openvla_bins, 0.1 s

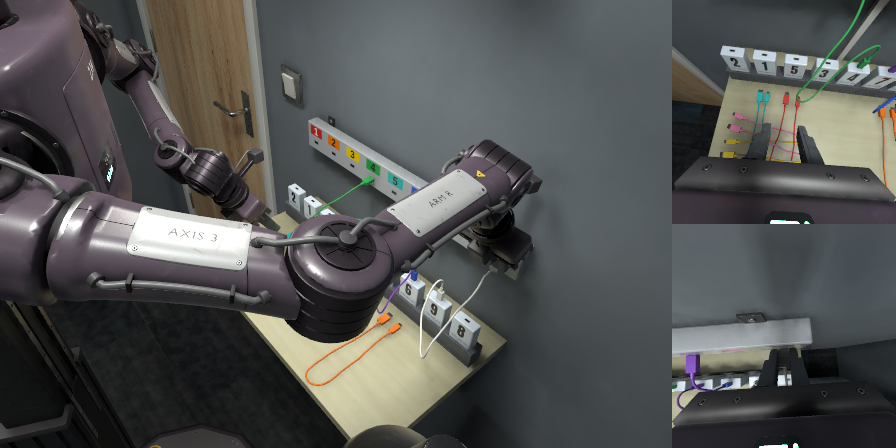R 287 65 832, 36 48 80, 64 49 -59, 15. L -148 -3 1027, 40 42 81, 66 48 -58, 36. Base. Camera 796, 0 -77 -63

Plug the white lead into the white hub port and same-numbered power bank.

129 127 129 128 128 128 1 128 128 128 128 128 128 84 128 128 128
